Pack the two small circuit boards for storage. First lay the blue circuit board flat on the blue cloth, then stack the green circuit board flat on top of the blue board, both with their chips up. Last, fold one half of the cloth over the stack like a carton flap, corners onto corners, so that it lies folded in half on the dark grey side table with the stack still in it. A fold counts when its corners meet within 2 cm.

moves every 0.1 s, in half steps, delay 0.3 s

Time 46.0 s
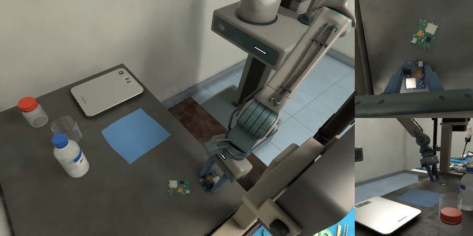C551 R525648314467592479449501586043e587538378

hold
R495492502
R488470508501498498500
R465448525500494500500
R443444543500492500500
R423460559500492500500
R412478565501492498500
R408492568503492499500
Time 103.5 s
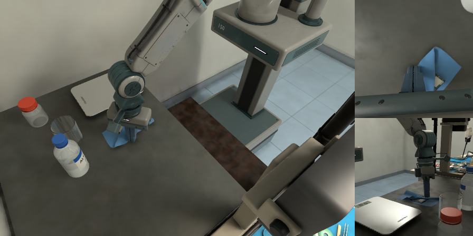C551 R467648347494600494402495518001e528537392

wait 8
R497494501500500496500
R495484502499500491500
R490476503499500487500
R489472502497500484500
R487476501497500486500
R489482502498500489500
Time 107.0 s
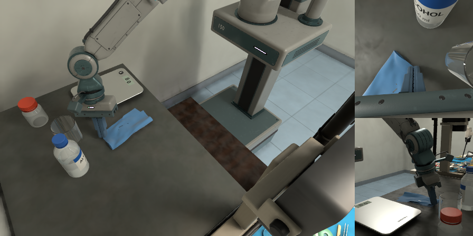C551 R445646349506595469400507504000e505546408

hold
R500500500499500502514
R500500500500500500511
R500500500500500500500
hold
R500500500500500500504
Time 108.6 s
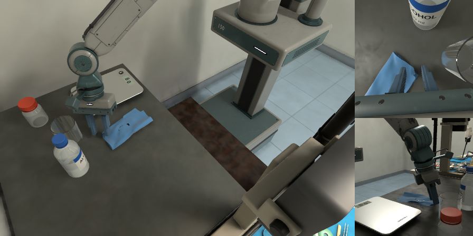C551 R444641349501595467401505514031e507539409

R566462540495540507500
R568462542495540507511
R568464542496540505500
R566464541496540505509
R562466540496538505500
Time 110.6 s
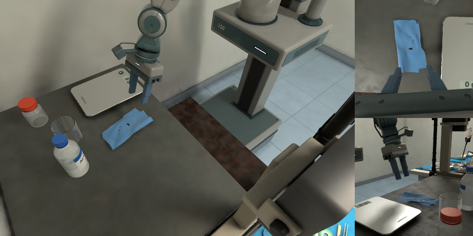C551 R470629373478595478429500571035e534502411

R487544517513496488500
R495522507507498494500
hold
R500500500
hold
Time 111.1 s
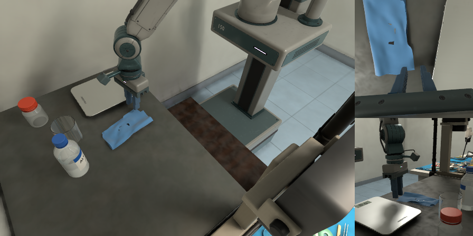C551 R465645379495600494425500566026e527522400

hold
R500504500
R500512500
R500516500
R500514500
R500508500
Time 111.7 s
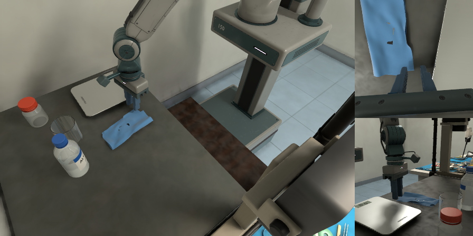C551 R465645379495600495425500566026e526524400

R500506500
R501506498500498500497
R503506497
R505506498500500500492
R508506495
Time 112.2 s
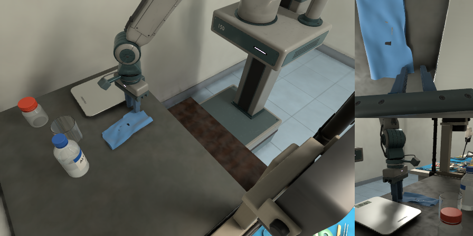C551 R464648379495600495425500566025e525525399

R508506495500500500494
R509506493
R507506494500500500495
R508506495
R506504496
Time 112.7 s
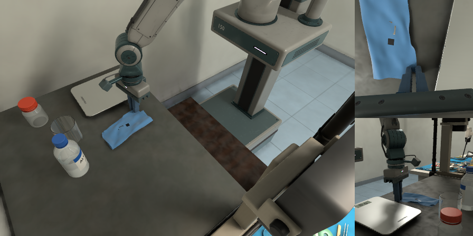C551 R466648378495600495425500566007e526525399

hold
R503506499
hold
hold
hold
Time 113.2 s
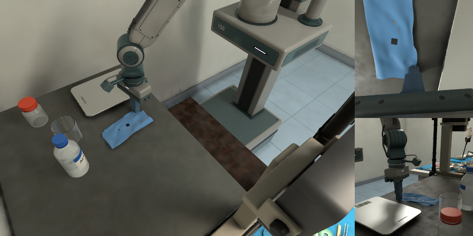C551 R467648377495600494425500566000e526525398

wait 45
R500494500499500497509
R497484503496500494528
R489480507494500493500
R485484512496500494500
R489494507
hold
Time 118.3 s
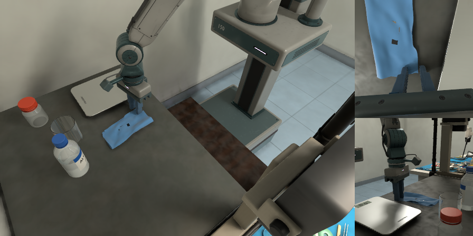C551 R466646377497600493425503566028e525523401

R500500500
hold
hold
hold
hold
hold
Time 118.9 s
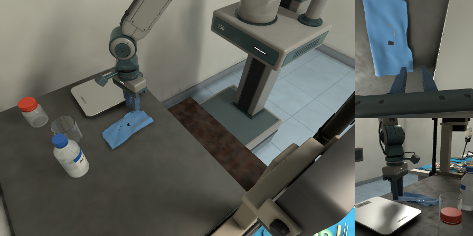C551 R464645378499600492425505566028e523523402

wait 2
R502504501
R505512498
R507516498
R505516498
R502510501
R500508500
R500506500500500500493
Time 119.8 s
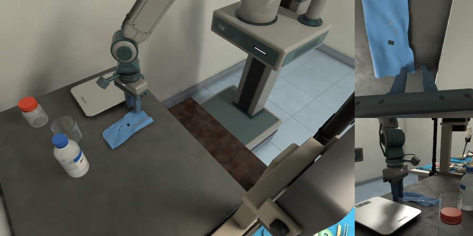C551 R466648378499600492425505566028e523524401

R503504497
R504504495500500500493
R507504494
R507504494500500500494
R507506494
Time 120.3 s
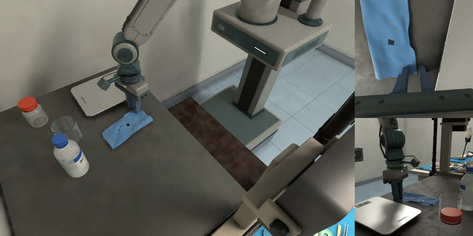C551 R466648377499600492425505566014e523525401

R506506496500500500497
R506506496
R506506496
R506506496
R506506496
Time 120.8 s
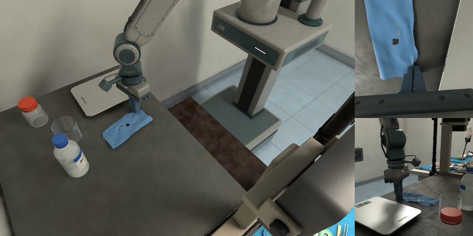C551 R467648376499600491425505566002e523525401

hold
hold
hold
hold
hold
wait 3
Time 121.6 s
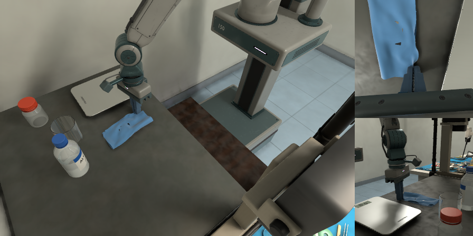C551 R468648376499600491425505566002e524525400

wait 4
R505490498
R508474496
R515462488496504499500
R521462482495508496500
R524474481492510493500
R522488487491512490500
R511508500489512490500
R501524509489510490500
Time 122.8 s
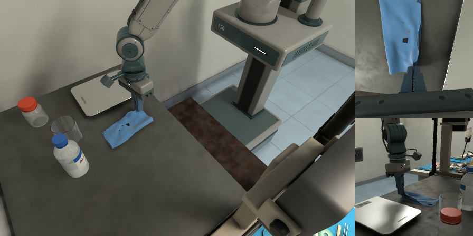C551 R471641373501599489427508568002e527519402

R494532515493508491500
R493528512494504493500
R496516505495502496500
hold
R500500500
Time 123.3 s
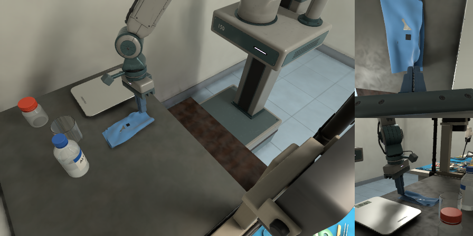C551 R473645374508598481435519573002e521521406

hold
hold
hold
R497500503
R496500505500500500510
R496500505
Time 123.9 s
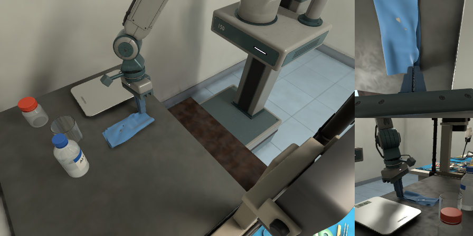C551 R472646374509598480435521573002e519521407

hold
hold
R500500500500500500503
hold
R499500502
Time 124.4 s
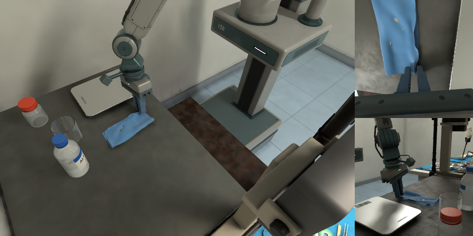C551 R472646375509598480435521573012e519521407

R490494509500500506500
R483486517498500512512
R481466516496500516500
R486450510495500519522
R498432493494502528500
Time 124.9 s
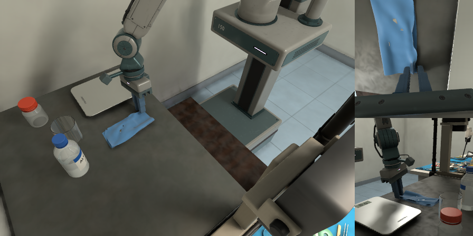C551 R470645377505598479434519573027e519519408

R513424477494502534519
R524422464493500536500
R527430461493500531507
R523446468494502523500
R515464478496502516500
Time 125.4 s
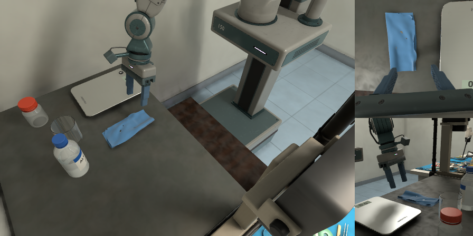C551 R471629374481595474432507573068e529503414

R509484488499500508500
hold
hold
R499500502500500500500
hold
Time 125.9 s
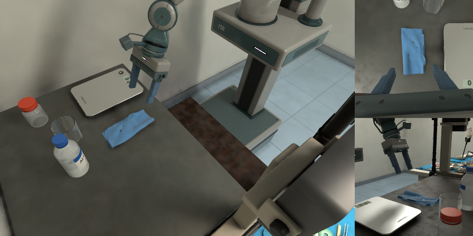C551 R474621369469591471432500573075e536497416

R494504498500498500496
R488510493503492499500
R474518488505482498492
R462524482505474498500e465534485
R453530478506468496491
R447534476508466496500
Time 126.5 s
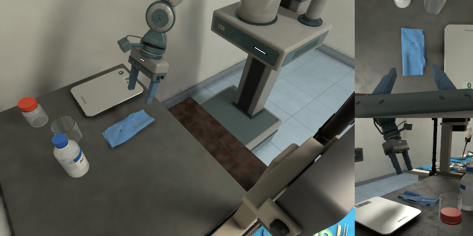C551 R472622368472591471428499569063e534499414

R447536476508464496490
R448536474508464496500
R447534476506464496491
R449536477508464496500
R453538478508466496492
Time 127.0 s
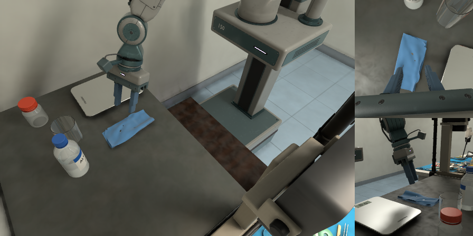C551 R459631362483594470411499545044e523513410

R457540478506468496500
R468534484505474498497
R478526492503480499500
R488514493502488501500
R494508498
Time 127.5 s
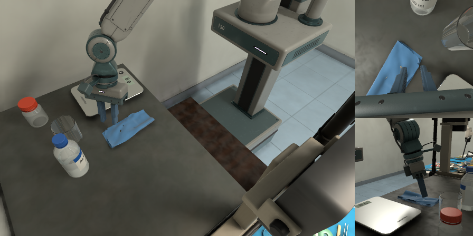C551 R448640356495596472402500518024e512531408

R498502499500500500500
hold
hold
R503500499504500500496
R506500496511500500487
R509502493517500500500
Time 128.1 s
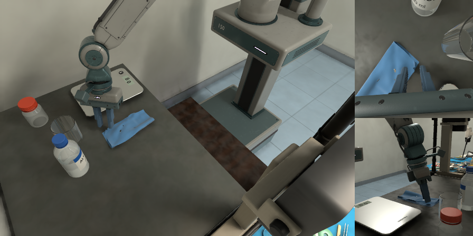C551 R446642355496596473401500513024e510535408

R510504491521500501476
R512506492525502503500
R512508492525502501500
R509510493517500500500
R505516498509500499500
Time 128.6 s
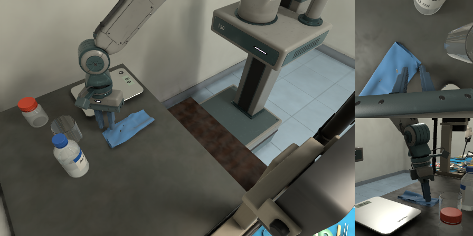C551 R448643354496599484401498513000e515539401

R502512501
hold
hold
hold
hold
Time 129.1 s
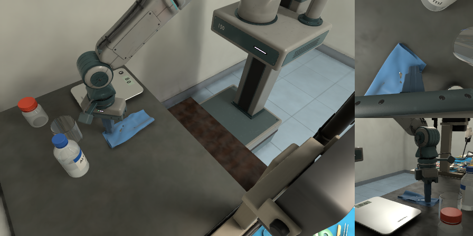C551 R450646353496600495401497513000e517544397

hold
R500504500
R500508500
R500510500
R500508500500500500514
R497506501500500500512
R493504502500500500514
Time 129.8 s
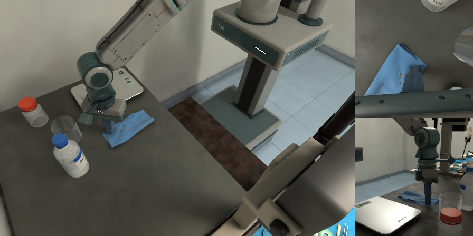C551 R450647353496600495401497513000e517545397

R490504503
R490504503500500500508
R491504501
R491504501502500501503
R490502503
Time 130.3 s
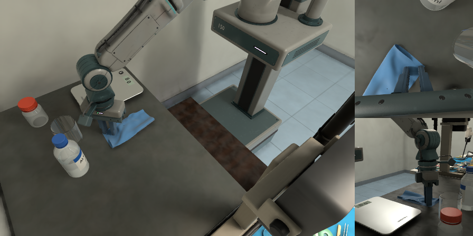C551 R448648353496600495401497513024e515547398

R493504502
R495504502
hold
hold
R498494499496500500503
